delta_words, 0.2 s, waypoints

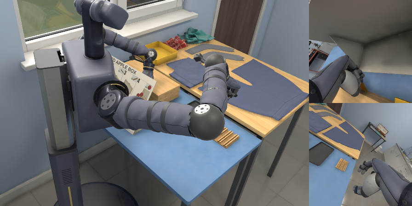R 317 691 973, 0 100 0, 81 0 59, 44, tips 15 18 125, 24 76 125, 6 76 125, -10 40 66, -21 39 60. L 1 985 1393, 0 100 0, 17 0 99, 0, tips 21 -44 80, 18 -47 124, 6 -43 74, -10 -41 66, -22 -39 60. Base. Camera 1061, 4 60 80, 100 -7 0

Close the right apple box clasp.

R right 0 close 1t500500500i500500499m500500500r500500500l500500499 L right 3 up 3 away 4t500500500i499498501m500500500r500500500l500500500 B500500500
